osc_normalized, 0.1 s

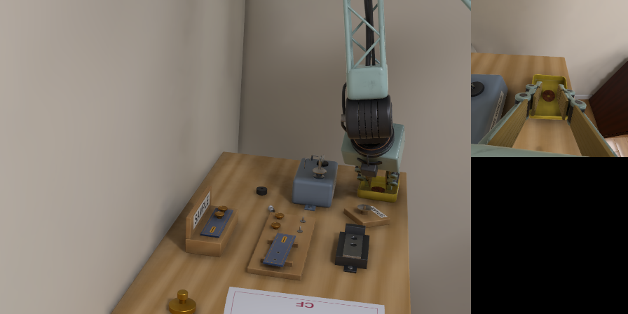R 378 -517 888, -11 -75 -65, -99 15 0, 37. Camera 417 1122 1507, 17 -92 -34, -98 -20 5

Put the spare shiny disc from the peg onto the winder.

[0.006, 0.031, 0.057, 0.000, 0.000, 0.000, 0.47]
